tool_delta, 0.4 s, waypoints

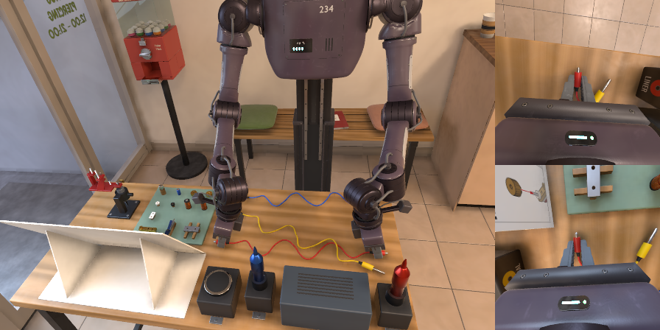R -154 758 639, -27 96 5, 17 0 99, 13. L 268 757 567, 28 96 -4, -16 0 -99, 13. Base. Camera 772, -6 61 79, 99 11 0

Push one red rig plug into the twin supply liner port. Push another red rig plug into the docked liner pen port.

R500500493500500499487 L501500496499500503487 B500500500
